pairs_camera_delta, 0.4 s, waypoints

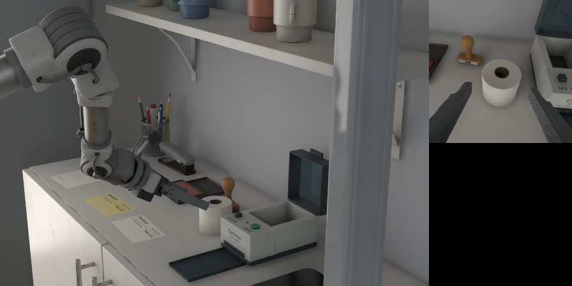R -48 116 1521, 73 36 58, 52 26 -81, 80. Camera 1532, -1 -95 -31

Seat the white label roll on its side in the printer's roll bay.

position x=+52 y=+43 z=+46 rotation rx=-0.1 ry=+0.0 rz=+0.1
